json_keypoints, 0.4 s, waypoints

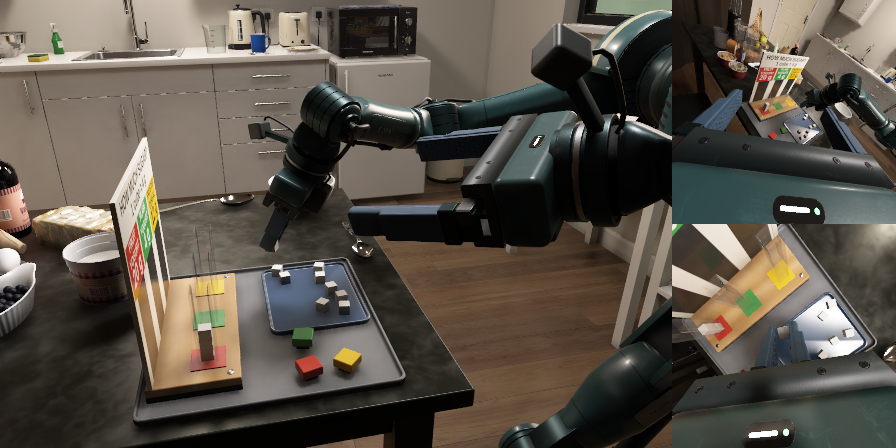R 599 -194 128, 42 -16 -89, -35 -94 0, 15. L 481 116 316, 74 -63 -22, -60 -78 20, 110. Base. Camera 572 501 454, -9 -91 -40, -99 10 -2
{"right": {"points": [549.0, -175.3, 235.5, 605.5, -177.6, 128.2, 593.2, -210.8, 128.3]}, "left": {"points": [391.8, 191.7, 343.0, 441.9, 65.5, 329.2, 519.8, 166.4, 303.3]}, "base": [0.0, 0.0, 0.000]}

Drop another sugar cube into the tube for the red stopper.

{"right": {"points": [596.6, -106.9, 273.4, 651.0, -94.0, 165.9, 648.5, -127.3, 165.8]}, "left": {"points": [391.8, 191.8, 343.1, 441.9, 65.6, 329.2, 519.9, 166.4, 303.3]}}
